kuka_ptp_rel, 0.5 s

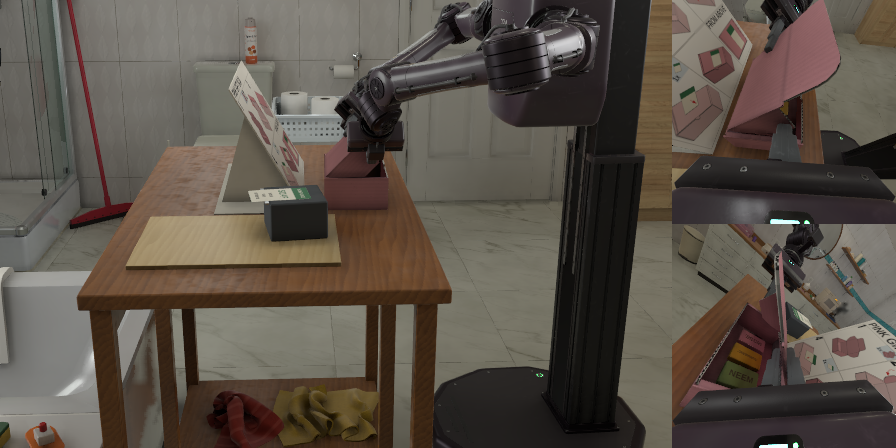R joints 27 85 -57 119 -7 34 8, 430 -151 926, 29 92 -25, 70 -3 71, 7. L joints 94 59 -108 120 -32 20 -116, 405 31 917, -4 -77 -64, -100 5 0, 0. Torso joints 670. Base. Camera 638 1755 1356, -9 -94 -32, -100 9 0

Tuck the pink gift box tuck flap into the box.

R: PTP_REL {A1 -1.29, A2 0.20, A3 -1.03, A4 0.34, A5 2.77, A6 -0.45, A7 -4.41}
R: GRIP(0.0)
L: PTP_REL {A1 9.95, A2 0.22, A3 4.91, A4 8.60, A5 -5.99, A6 -8.18, A7 22.55}
